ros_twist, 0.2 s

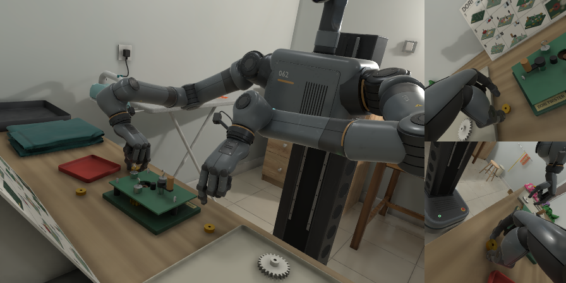R 491 -285 18, 9 6 -99, -35 94 3, 11, tips 16 27 124, 25 65 125, 6 44 63, -13 42 57. L 475 54 84, 0 1 -100, -95 -30 0, 17, tips 17 -23 124, 26 -70 125, 6 -44 74, -13 -40 67. Camera 917 499 426, -65 -69 -32, -75 65 13

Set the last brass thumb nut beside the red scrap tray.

right_twist: {linear: {x: 0.001, y: 0.001, z: 0.057}, angular: {x: 0.00, y: 0.00, z: 0.00}}
right_gripper: {position: 0.015}
right_thumb: {thumb_x: 0.002, thumb_y: -0.016, thumb_z: 0.000}
right_index: {index_x: 0.003, index_y: 0.023, index_z: 0.001}
right_middle: {middle_x: 0.000, middle_y: 0.000, middle_z: 0.000}
right_ring: {ring_x: 0.000, ring_y: 0.000, ring_z: 0.000}
left_twist: {linear: {x: -0.054, y: -0.158, z: 0.135}, angular: {x: 0.07, y: 0.02, z: -0.47}}
left_gripper: {position: 0.018}
left_thumb: {thumb_x: 0.000, thumb_y: 0.000, thumb_z: 0.000}
left_index: {index_x: 0.000, index_y: 0.000, index_z: 0.000}
left_middle: {middle_x: 0.000, middle_y: 0.000, middle_z: 0.000}
left_ring: {ring_x: 0.000, ring_y: 0.000, ring_z: 0.000}
